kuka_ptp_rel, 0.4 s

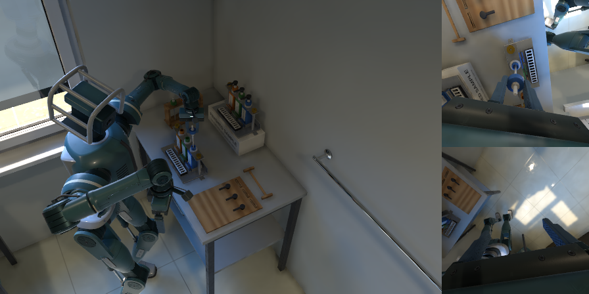R joints -9 134 36 95 -43 103 -151, 362 -317 518, 0 0 -100, 0 -100 0, 110. L joints 55 78 -41 126 -87 106 143, 338 335 270, 0 0 -100, -99 -13 0, 32. Torso joints 452. Base. Camera 612 -1075 1640, -7 69 -72, 99 11 1

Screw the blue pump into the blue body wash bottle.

R: PTP_REL {A1 0.04, A2 -0.07, A3 -0.03, A4 0.04, A5 -0.04, A6 0.00, A7 -0.02}
L: PTP_REL {A1 -10.37, A2 1.58, A3 -5.90, A4 0.53, A5 -10.10, A6 -12.77, A7 -1.47}
L: GRIP(21.1)
